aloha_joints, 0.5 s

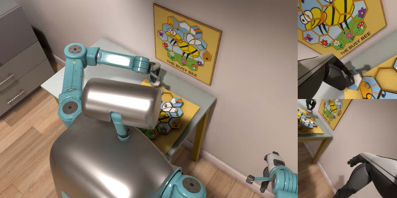R joints 76 119 -54 135 103 -50 7, 379 -403 192, 0 0 -100, 97 26 0, 96, tips 15 -12 123, 21 106 124, 4 106 125. L joints 107 51 -100 114 51 -75 83, 579 235 82, 0 0 -100, -97 -23 0, 2, tips 16 -34 124, 17 -56 126, 7 -45 63. Torso joints 169. Base. Camera -107 -329 1104, 44 40 -80, 61 -79 -5
[1.866, 0.895, -1.739, 1.993, 0.885, -1.316, 1.456, 0.02, 0.016, -0.034, 0.124, 0.017, -0.056, 0.126, 0.007, -0.045, 0.063, 1.327, 2.080, -0.940, 2.362, 1.793, -0.879, 0.120, 1.00, 0.015, -0.012, 0.123, 0.021, 0.106, 0.124, 0.004, 0.106, 0.125, 0.169, 0.000, 0.000, 0.000]

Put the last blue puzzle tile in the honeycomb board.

[1.872, 0.420, -1.756, 1.769, 1.118, -1.862, 2.352, 0.00, 0.017, -0.044, 0.121, 0.018, -0.044, 0.122, 0.007, -0.045, 0.063, 1.330, 2.082, -0.937, 2.363, 1.798, -0.880, 0.119, 1.00, 0.015, -0.012, 0.123, 0.021, 0.106, 0.124, 0.004, 0.106, 0.125, 0.168, 0.000, 0.000, 0.000]
